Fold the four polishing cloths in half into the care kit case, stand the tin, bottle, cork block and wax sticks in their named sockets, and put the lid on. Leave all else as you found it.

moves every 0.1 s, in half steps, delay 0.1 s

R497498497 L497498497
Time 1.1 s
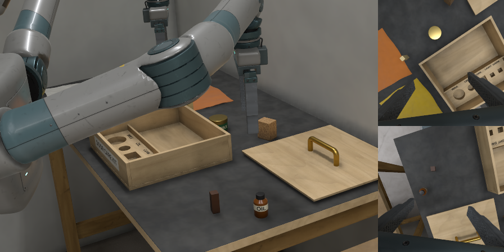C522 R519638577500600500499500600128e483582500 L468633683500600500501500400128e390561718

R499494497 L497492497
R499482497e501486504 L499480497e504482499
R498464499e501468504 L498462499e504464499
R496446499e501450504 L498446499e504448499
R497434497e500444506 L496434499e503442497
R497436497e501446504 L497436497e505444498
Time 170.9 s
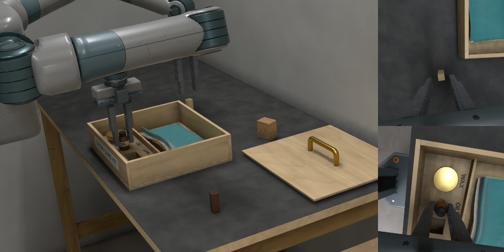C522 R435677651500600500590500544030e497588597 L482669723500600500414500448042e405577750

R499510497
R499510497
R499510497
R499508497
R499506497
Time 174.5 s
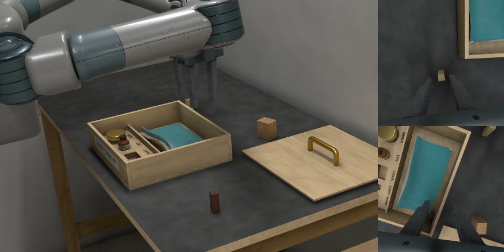C522 R496656659499600500580501561055e504578574 L482669723500600500414500448042e405577750

R615504511501490498500
R610506512501488498500
R600506510501490498500
R590506511501490498503
R576508508501492498500
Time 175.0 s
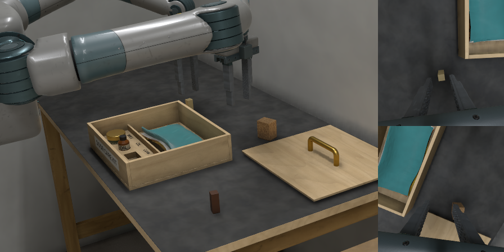C522 R521658661499600499575501567055e503582578 L482669723500600500414500448042e405577750

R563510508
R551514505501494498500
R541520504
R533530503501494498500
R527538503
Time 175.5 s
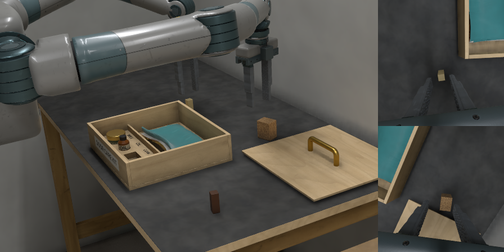C522 R533661663499600499571501570058e502586584 L482669723500600500414500448042e405577751

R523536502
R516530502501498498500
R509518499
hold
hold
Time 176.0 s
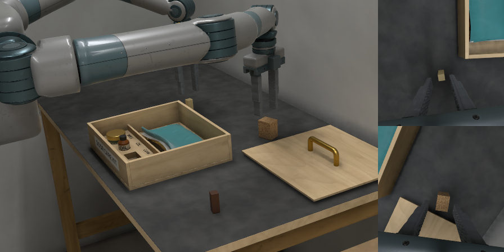C522 R538668664500600500570501571058e501591587 L482669723500600500414500448042e405577751

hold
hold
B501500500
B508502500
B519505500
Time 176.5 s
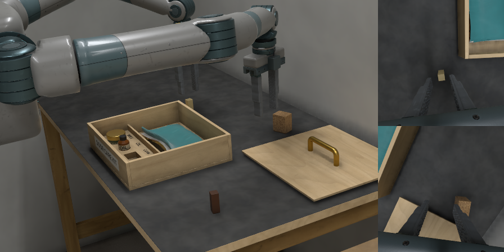C522 R538668664500600500570500571058e501591587 L482669723500600500414500448042e405577751

B529507500
B532507500
B526506500
B514504499
hold
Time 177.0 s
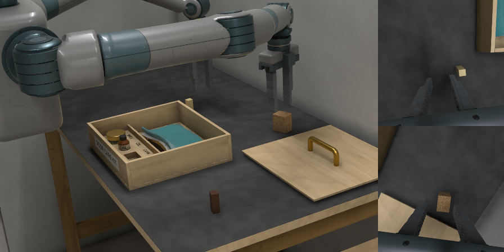C522 R550669674499600499570501571058e511591596 L494670732500600499414499448042e415577758

hold
hold
hold
hold
hold
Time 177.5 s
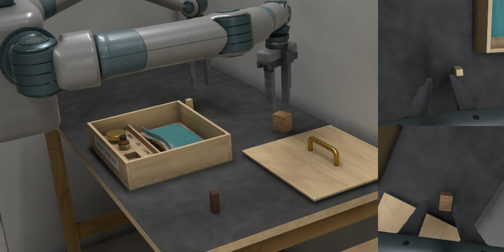C522 R548668672500600500570500571058e511591595 L493668731500600500414500448042e415577759

hold
hold
hold
hold
hold
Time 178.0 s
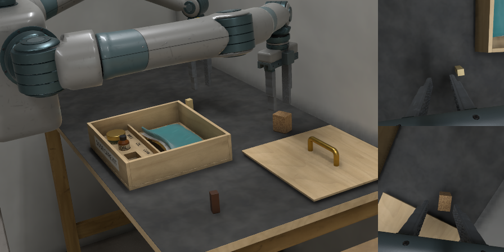C522 R548668672500600500570500571058e512591595 L493668731500600500414500448042e415577759

hold
hold
hold
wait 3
R501502498500498500500
R502508501
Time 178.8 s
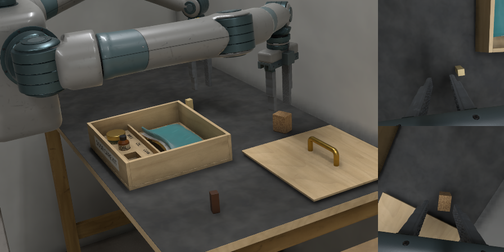C522 R549668672500600500570500571058e512591596 L493669731500600500414500448042e416577759

R505514504500496500500
R507518505500494500500
R505520504
R503522503500496500497
R502522501501498498497
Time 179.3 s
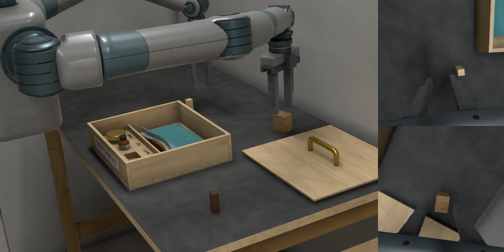C522 R550672674500600499568501574058e511593598 L493669731500600500414500448042e416577759

R501524498
R499524497
R497526497
R499526497
R499526497500500500497
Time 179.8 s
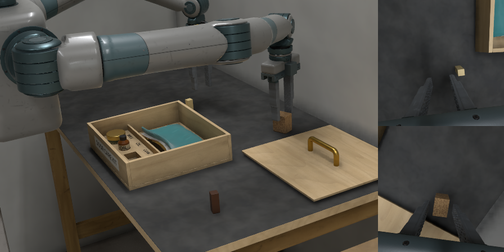C522 R550677674500600500567500574055e510596599 L493669731500600500414500448042e416577759

R499522497
R497516497
R497508497
hold
hold
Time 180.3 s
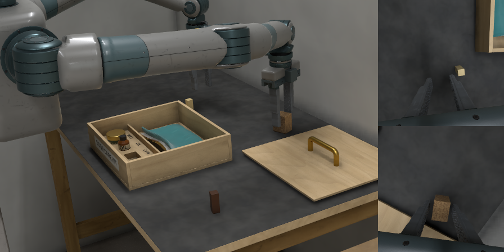C522 R550681674500600499567500574052e510599600 L493669731500600500414500448042e416577759

hold
R499498497502500501496
hold
R499498497500500500496
R497498497
R497498497500500500496
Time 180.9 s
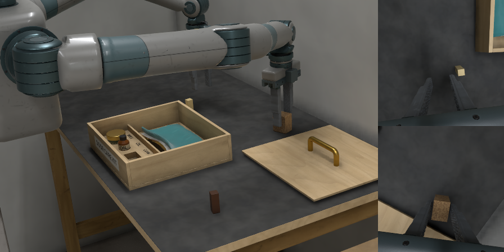C522 R550682674500600500567500574044e510599600 L493669731500600500414500448042e416577759

hold
R499498497500500500496
hold
R497498497500500500496
hold
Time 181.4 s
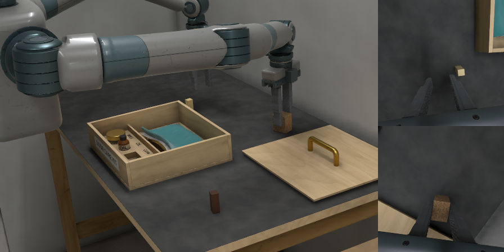C522 R550682674500600499567500574033e509599600 L493669731500600500414500448042e416577759

R497498497500500500496
hold
hold
hold
R497484497
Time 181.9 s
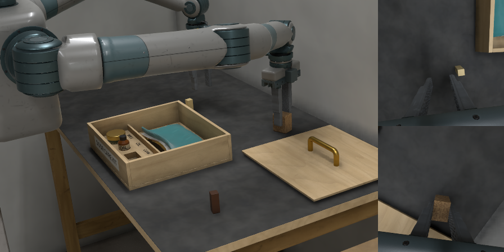C522 R550682674500600499567501574033e509599600 L493669731500600500414500448042e416577759

R495470496500500500506
R496452494
R494444494
R495438496502502501500
R493440495
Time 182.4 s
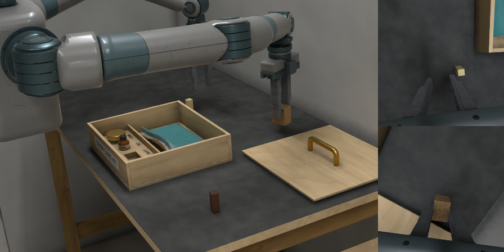C522 R550674674500600499567501574033e510595599 L493669731500600500414500448042e416577759

R493444495
R489450494500502500500
R482458491
R474464491500504500500
R459468485500506500500
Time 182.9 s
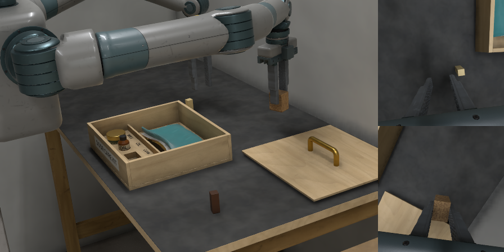C522 R548663673500600500569500573033e511589596 L493669731500600500414500448042e416577759

R447470483500508500500
R433472480500508500500
R423474477499508502500
R416478474499508502500
R412480473499510502500
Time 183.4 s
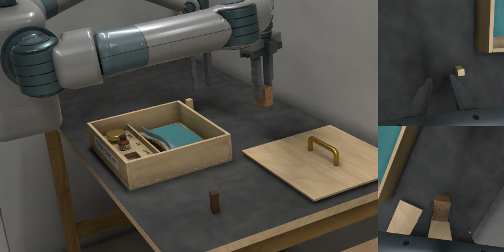C522 R535658670501600500572500569033e514584588 L493669731500600500414500448042e416577759

R411486475499510502500
R411490475499510502500
R414494474499510502500e503488480
R416496474499510502500
R412498473499510502500
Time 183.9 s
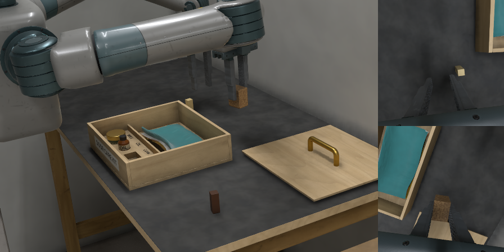C522 R517655665500600500577500563033e515581580 L493669731500600500414500448042e416577759

R406500471499510502500
R403502470500510500500
R399502468502510501500
R395502467501510503500
R395500467499510502500
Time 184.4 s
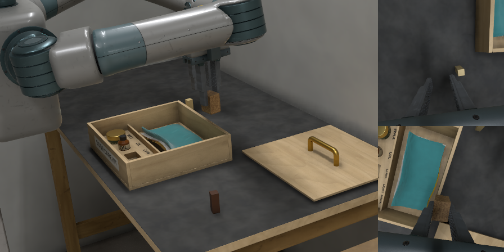C522 R496656658501600500582499557033e516578577 L493669731500600500414500448042e416577759

R395502467499510502500e497490509
R397502468499510502500
R399502468499510502500
R403500470499510502500
R408502472499510502500
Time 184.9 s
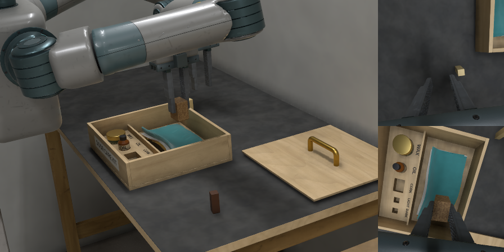C522 R474657652500600500586500551033e515576578 L493669731500600500414500448042e416577759

R416502472499508502500
R424502475499508502500
R432502476500506500500
R443500480500506500500
R455500484500504500500
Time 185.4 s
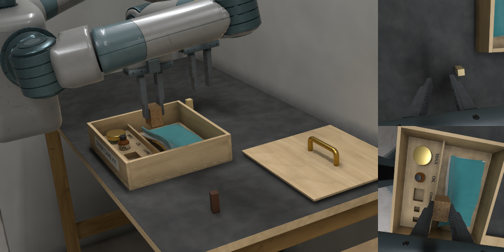C522 R458657646500600500589500545033e514576584 L493669731500600500414500448042e416577759

R472498490
hold
hold
hold
R499500497 B499500500
B491498500
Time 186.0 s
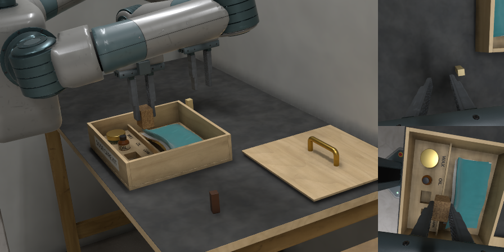C522 R453657645500600500590500544033e513576587 L493669731500600500414500448042e416577759

B477495499
B466492498
B465492498
B476495499
hold
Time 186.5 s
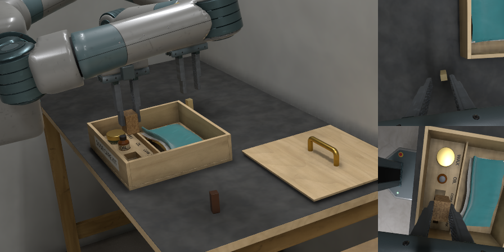C522 R442657636500600500590500544033e504576580 L482667722501600500414501449042e407577752

hold
hold
hold
hold
hold
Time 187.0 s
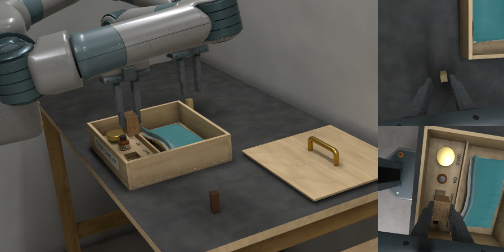C522 R443658637499600499590501544033e502576578 L484669723500600499414500449042e406577750

hold
hold
hold
hold
hold
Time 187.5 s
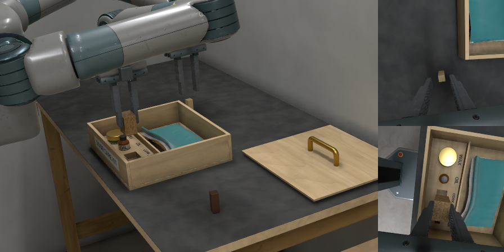C522 R442658636500600500590500544033e502576578 L483669723500600500414500449042e405577750

hold
R499508497
R499518497
R499532497
R499536497
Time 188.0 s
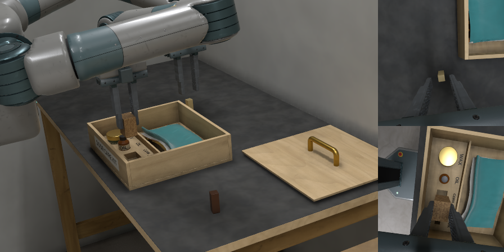C522 R442660636500600500590500544033e502577578 L482669722500600500414500449042e405577750

R499542497
R499544497
R499544497
R499540497 L499498497
R499534497
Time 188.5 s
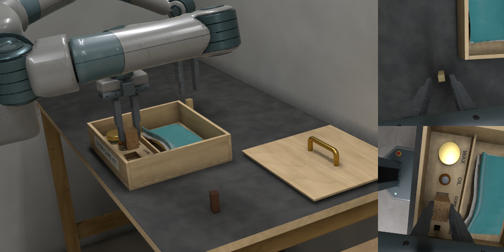C522 R442669636500600500590500544033e502584579 L483669722500600500414500449042e405577750

R499526497
R499516497
R499506497
hold
hold
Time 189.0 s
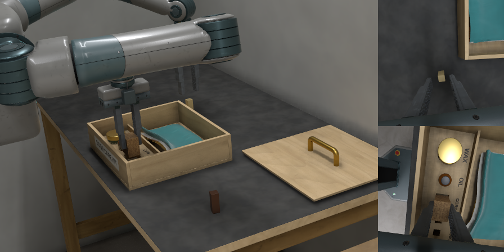C522 R442674636500600500590500544033e503589580 L483669722500600500414500449042e405577750

R499502497
R499506497
R499510497
R499510497
R498510499
R498508499500502500500
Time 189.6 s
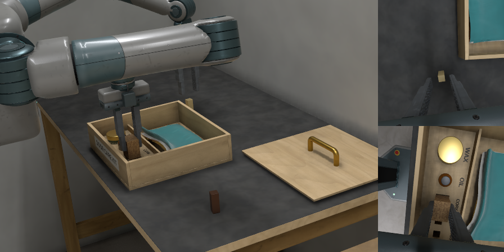C522 R442675636500600500590500544033e503590580 L483669722500600500414500449042e405577750

hold
R499502497
hold
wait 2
R499502497
R499506497
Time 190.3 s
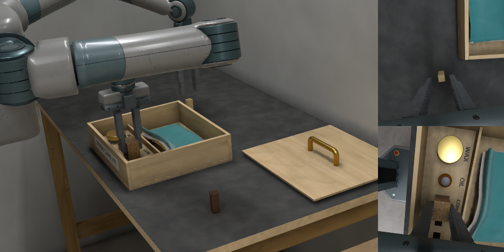C522 R442677636500600500590500543033e502591580 L483669722500600500414500449042e405577750

R499510497
R499512497e500502500
R499512497e501506498
R499510497e501506498
hold
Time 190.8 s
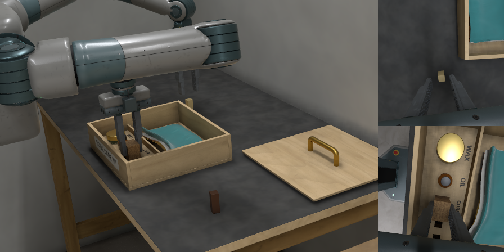C522 R442679636500600500590500543033e502592580 L483669722500600500414500449042e405577750

hold
hold
R499500497500500500513
hold
R499498497
hold
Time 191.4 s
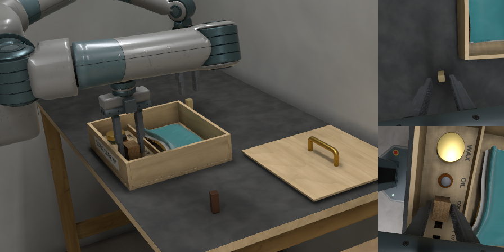C522 R442680636500600500590500543046e502593580 L483669722500600500414500449042e405577750

hold
hold
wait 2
R499488497 L499500497
R499476497 L498502499
R501460498 L498506499
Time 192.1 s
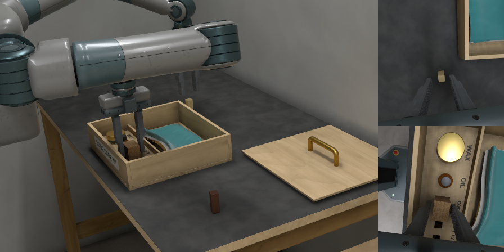C522 R442679636500600500590500543046e502593580 L483669722500600500414500449042e405577750

R501454498 L496508501
R498448499 L496510499
R499448497 L496510499
R499450497 L498512499
R501456496 L498512499
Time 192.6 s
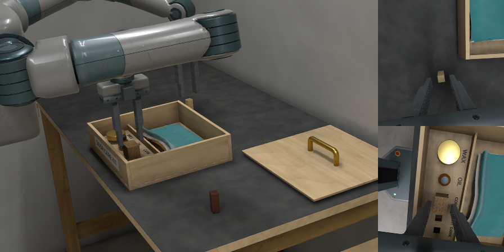C522 R442670636500600500590500543046e502586580 L482671723500600500414500449042e405579751

R508462488 L498514499
R517466476e508472460 L499516497500502500497
R531468456500502500500e510470436 L499518497
R543470439500504500500 L499522496
R555474422500506500500 L499524497
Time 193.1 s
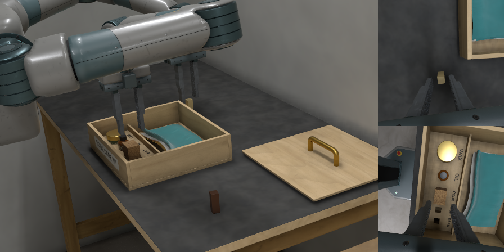C522 R445661633500600500590500543046e503579574 L482675723500600500414500449039e405581751

R563476412500508500497 L499524497
R566482409500508500500 L499520497
R564486410500508500500 L499518497501500498497
R563492412e489504369 L499514497
R561496413498506499500e484502371 L498510499
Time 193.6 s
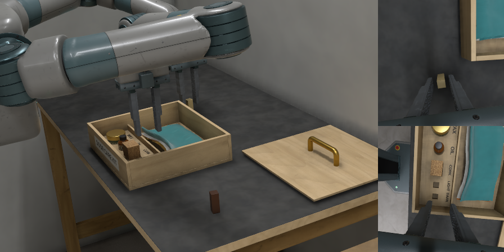C522 R458657616499600500593500538043e505577546 L482680723500600500414500449036e406584751

R563500412498506499500e477504369
R565502408498508499500
R568502405498508499500
R568502403498508499500
R567504403501508498500
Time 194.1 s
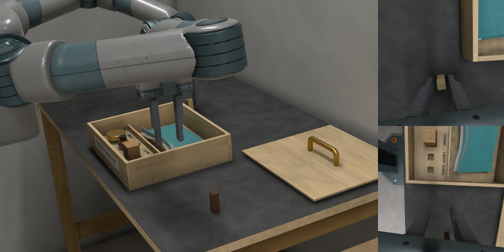C522 R473657597499600500594501533043e500579517 L482681723501600500414500449036e406585751

R563504406501508498500e445512391
R559504413501508498500e447514405
R553504421498506499500e454510426
R547506434498506499500
R537508443498504499500 L498500499
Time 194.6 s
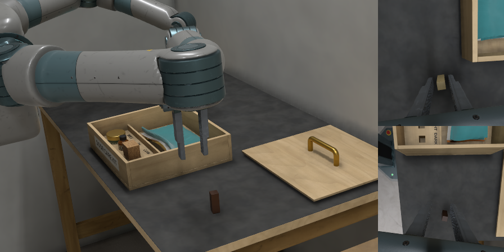C522 R487658577499600501596500528043e488582492 L482681723501600500414500449036e406584751

R529514455498504499500
R522522463498504499500
R517532470
R515538476501504498500
R512538479
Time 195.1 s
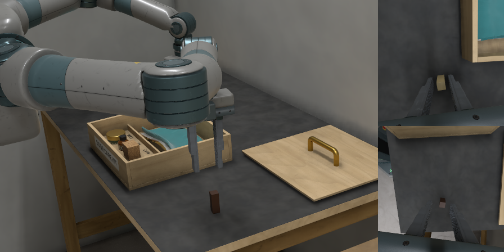C522 R494662567499600500597501525043e483585484 L482681723501600500414500449036e406585751

R510534484
R505520491
hold
R498500499
hold
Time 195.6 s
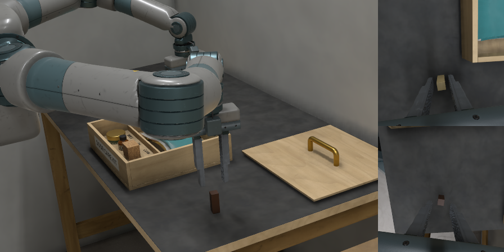C522 R496669564500600500597500524043e481589481 L482681723501600500414500449036e406585751

hold
hold
hold
R497498503 L497498503
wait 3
R497498501
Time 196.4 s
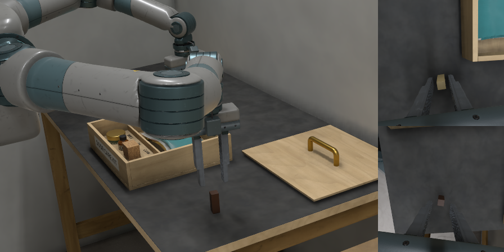C522 R496669565500600500597500524043e481589482 L482681723501600500414500449036e406585751

hold
R497498501500500500497
R497504501
R498514499
R498524499
R498530499
R497534501
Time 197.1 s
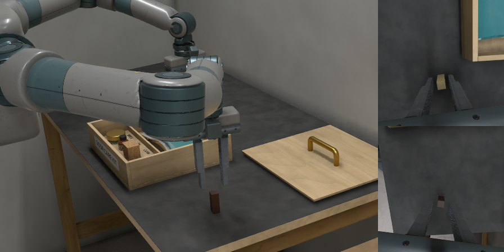C522 R496671565500600500597500524040e481589482 L482681723501600500414500449036e406585751

R497534501500500500497e507510509
R497534501e509508510
R497532501500500500497e507508509
R498528499e507508509
R500520500
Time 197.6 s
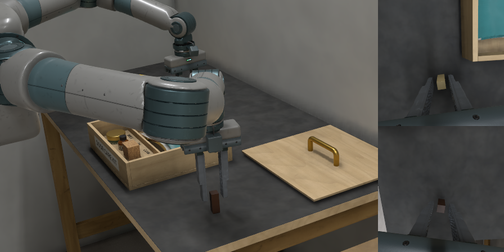C522 R496679565499600500597501524036e482592483 L482681723501600500414500449036e406585751

R498512499
hold
hold
hold
R497498501500500500497 L497500501500500500497
hold
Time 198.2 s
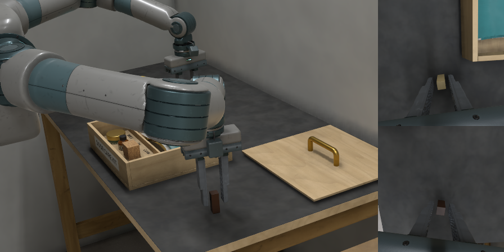C522 R496682565499600500597501524036e482593483 L482681723501600500414500449036e406585751

R497498501500500500497
L498498499500500500497
R498498499501500498497
L496498499500500500497
R498498499500500500497
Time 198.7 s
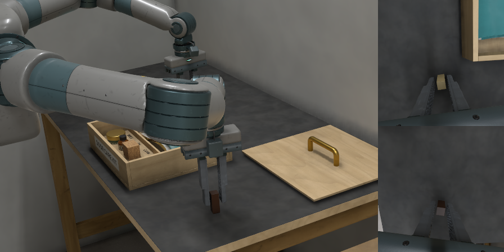C522 R496682565499600500597501524027e482593484 L482682723500600500414500449030e406585751

L497498501500500500497
R497498501500500500497 L497498501
L497498501500500500497
R498498499500500500497 L498498499
L498498499500500500497
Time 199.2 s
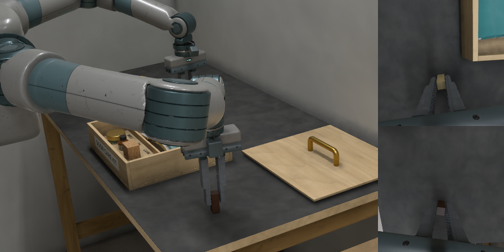C522 R496682565500600500597500524021e482593483 L482682723500600500414500449021e406585751

R498498499500500500497
L498498499500500500497
R497498501500500500497
L497498501500500500497
hold
L497498501500500500497
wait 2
R498492499 L496484499
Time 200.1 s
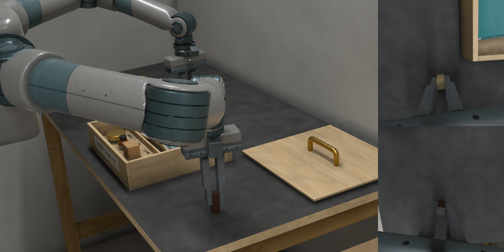C522 R496682565499600500597501524017e482593483 L482681723500600500414500449017e406585751

R498484499 L496470499e501482498
R497476501 L497450497e499468497
R496472501 L497442497
R496470501 L497436497
R498468499 L495436496
